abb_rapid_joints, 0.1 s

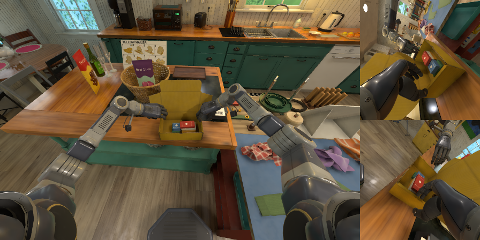R joints 26 68 -72 40 103 -75 -90, 613 -148 95, 9 7 -99, -3 100 6, 34, tips 15 23 124, 24 73 126, 6 72 127, -10 40 66, -21 39 60. L joints 39 54 -66 66 93 -61 -96, 608 119 118, 46 -20 -87, 9 98 -18, 37, tips 16 -21 125, 21 -72 125, 4 -73 126, -13 -73 121, -27 -75 109. Torso joints 679. Base. Head 0 49. Camera 112 0 677, 65 0 -76, 0 -100 0
T_ROB_R: MoveAbsJ [26.4,67.8,-71.9,39.6,103.1,-74.6,-90.2], vmax, fine, tool0;
T_ROB_R: g_MoveTo 34.2;
T_ROB_R: Set_thumb [15.2,23.1,124.4];
T_ROB_R: Set_index [23.7,72.7,126.2];
T_ROB_R: Set_middle [6.4,71.9,126.7];
T_ROB_R: Set_ring [-9.8,40.2,65.9];
T_ROB_R: Set_little [-21.4,38.6,59.7];
T_ROB_L: MoveAbsJ [39.2,53.6,-65.7,65.7,93.2,-60.9,-96.4], vmax, fine, tool0;
T_ROB_L: g_MoveTo 36.5;
T_ROB_L: Set_thumb [15.7,-20.9,124.9];
T_ROB_L: Set_index [21.0,-72.2,125.3];
T_ROB_L: Set_middle [3.6,-72.7,125.5];
T_ROB_L: Set_ring [-12.6,-72.9,121.5];
T_ROB_L: Set_little [-27.2,-75.1,109.5];
Set_torso [679.0];
Set_base [0.0,0.0,0.0];
Set_head [0.0,49.3];

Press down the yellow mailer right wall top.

T_ROB_R: MoveAbsJ [32.4,66.9,-72.7,51.4,101.1,-71.1,-86.6], vmax, fine, tool0;
T_ROB_R: g_MoveTo 35.1;
T_ROB_R: Set_thumb [15.1,23.3,124.4];
T_ROB_R: Set_index [23.7,72.0,125.6];
T_ROB_R: Set_middle [6.6,73.4,127.3];
T_ROB_R: Set_ring [-9.8,40.2,65.7];
T_ROB_R: Set_little [-21.0,39.1,59.3];
T_ROB_L: MoveAbsJ [39.6,53.4,-65.9,66.3,92.9,-60.8,-96.2], vmax, fine, tool0;
T_ROB_L: g_MoveTo 36.7;
T_ROB_L: Set_thumb [15.4,-20.3,124.9];
T_ROB_L: Set_index [21.0,-72.4,124.9];
T_ROB_L: Set_ring [-12.7,-73.1,122.0];
T_ROB_L: Set_little [-27.2,-75.8,109.6];
Set_torso [679.8];
Set_base [0.1,-0.1,0.0];
Set_head [-0.1,49.3];
